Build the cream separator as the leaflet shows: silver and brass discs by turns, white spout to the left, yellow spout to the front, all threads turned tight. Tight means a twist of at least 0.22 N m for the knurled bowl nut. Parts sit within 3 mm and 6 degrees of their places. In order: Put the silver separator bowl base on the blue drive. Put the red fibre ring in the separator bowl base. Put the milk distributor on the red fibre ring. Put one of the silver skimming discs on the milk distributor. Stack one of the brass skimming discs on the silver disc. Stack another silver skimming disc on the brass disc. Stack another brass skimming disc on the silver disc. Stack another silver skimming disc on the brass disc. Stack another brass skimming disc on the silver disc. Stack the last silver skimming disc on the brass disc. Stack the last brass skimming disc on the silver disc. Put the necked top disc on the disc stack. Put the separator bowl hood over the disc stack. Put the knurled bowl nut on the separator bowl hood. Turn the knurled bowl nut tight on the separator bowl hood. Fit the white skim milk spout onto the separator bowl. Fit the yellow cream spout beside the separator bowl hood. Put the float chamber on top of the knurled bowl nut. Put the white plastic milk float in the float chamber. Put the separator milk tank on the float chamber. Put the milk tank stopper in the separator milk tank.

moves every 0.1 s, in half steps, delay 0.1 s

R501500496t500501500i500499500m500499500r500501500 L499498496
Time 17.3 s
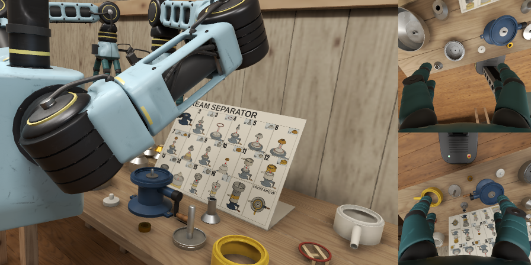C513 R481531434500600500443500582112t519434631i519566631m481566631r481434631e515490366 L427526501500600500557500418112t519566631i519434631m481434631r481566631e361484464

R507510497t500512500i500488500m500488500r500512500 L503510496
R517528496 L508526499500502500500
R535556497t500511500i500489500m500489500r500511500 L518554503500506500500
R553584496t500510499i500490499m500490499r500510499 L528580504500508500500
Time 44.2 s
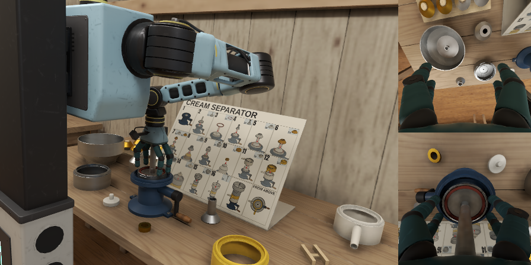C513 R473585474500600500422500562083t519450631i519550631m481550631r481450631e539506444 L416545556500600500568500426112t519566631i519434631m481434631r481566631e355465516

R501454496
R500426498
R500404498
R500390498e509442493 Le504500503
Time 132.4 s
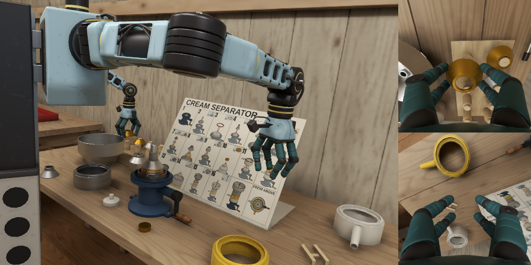C513 R554563426500600500451500587037t519474632i519527631m481526631r481475631e500496372 L422594612500600500563500577053t519534631i519465631m481465631r481534631e363501584

L548426364500514500500
L552438352498516500500
L555448346498516500500
L555456344498516500500
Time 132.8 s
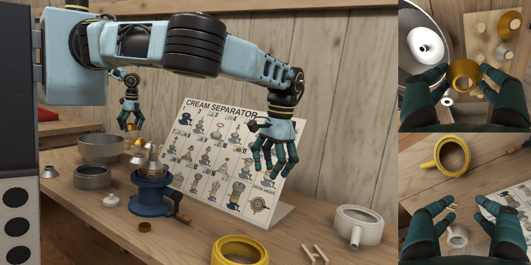C513 R554563426500600500451500587037t519474632i519527631m481526631r481475631e500496372 L430582591500600501569499572053t519534631i519465631m481465631r481534631e359497582

L555460342498516500500
L555462342498516500500
L555462342498516500500
L555462342498516500500e614558523
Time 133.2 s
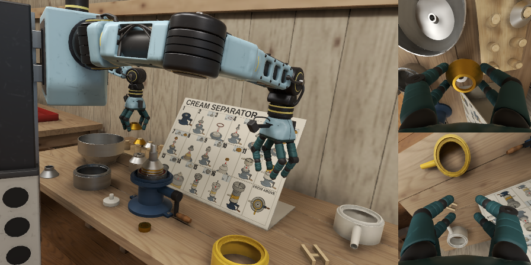C513 R554563426500600500451500587037t519474632i519527631m481526631r481475631e500496372 L439575566500600501576499566053t519534631i519465631m481465631r481534631e366501585

L555464342498516500500e635558518
L553464342498516500500
L553464342498516500500
L553462344498516500500
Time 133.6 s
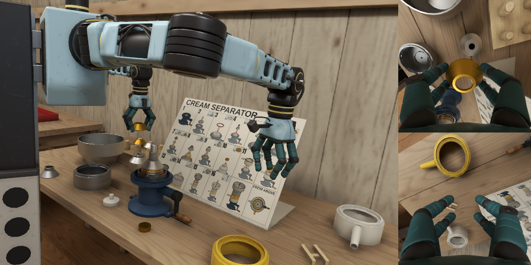C513 R554563426500600500451500587037t519474632i519527631m481526631r481475631e500496372 L449570540500600501581499559053t519534631i519465631m481465631r481534631e386511588

L553462344498516500500
L553462344498516500500e683528425
L553464342498516500500e676502412
L553464342498516500500e668470401
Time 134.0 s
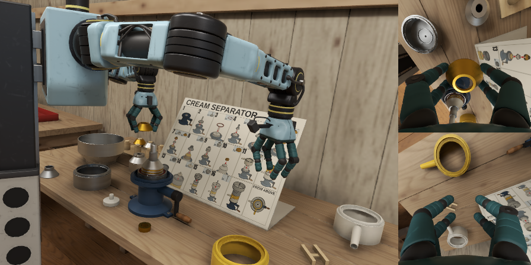C513 R554563426500600500451500587037t519474632i519527631m481526631r481475631e500496372 L457564518500600500585500552053t519534631i519465631m481465631r481534631e416519581

L553468342498516500500e652456389
L553476344498516498500e629464375
L550494350498514498500e604480372
L544514365498514498500
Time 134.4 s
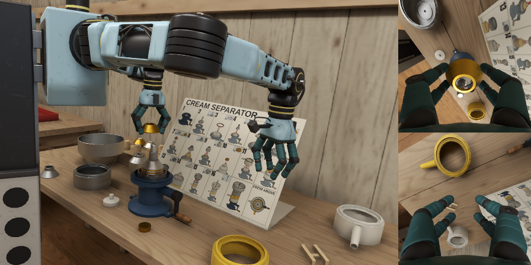C513 R554563425500600500451500587037t519474632i519527631m481526631r481475631e500496372 L468559489499600501590500544053t519534631i519465631m481465631r481534631e442514564

L530542403
L516566446
L505578479496504497500
L501576496
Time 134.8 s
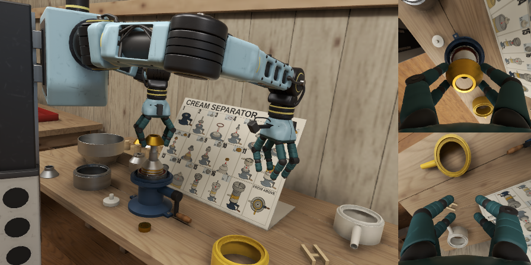C513 R554563425500600501451499587037t519474632i519527631m481526631r481475631e500496372 L473566474499600501592500539053t519534631i519465631m481465631r481534631e452515547

L500558502
L500536502
hold
hold
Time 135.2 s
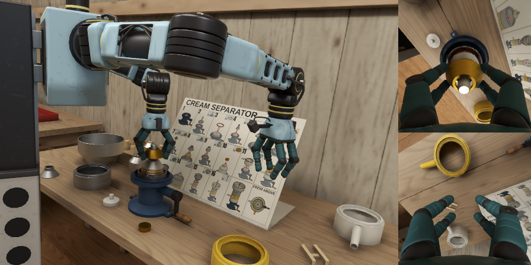C513 R554563426500600500451499587037t519474632i519527631m481526631r481475631e500496372 L473575474500600500592500538053t519534631i519465631m481465631r481534631e451519547

hold
hold
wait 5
L493500503
hold
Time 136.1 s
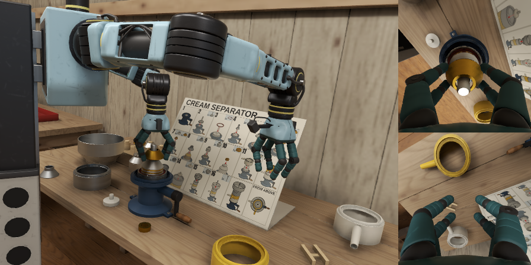C513 R554563426500600500451499587037t519474632i519527631m481526631r481475631e500496372 L473575474500600500592500538053t519534631i519465631m481465631r481534631e451519547

hold
hold
L498498502
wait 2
L498506502
L498512502
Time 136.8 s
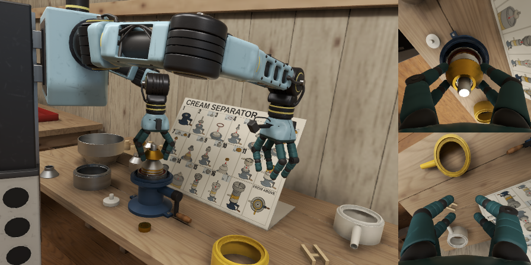C513 R554563426500600501451499587037t519474632i519527631m481526631r481475631e500496372 L473575474500600500592500538053t519534631i519465631m481465631r481534631e450519547

hold
hold
hold
hold
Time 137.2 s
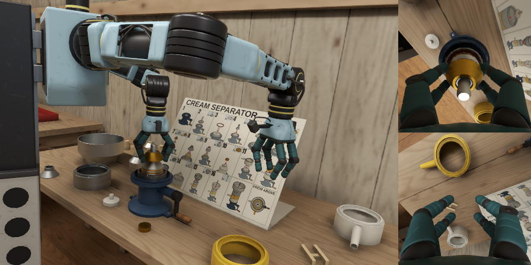C513 R554563426500600500451499587037t519474632i519527631m481526631r481475631e500496372 L473577474500600500592500538053t519534631i519465631m481465631r481534631e450520547

L498508502498500502500
L498516502
L498526502t500490499i499518497m499518497r499484497
L498528502
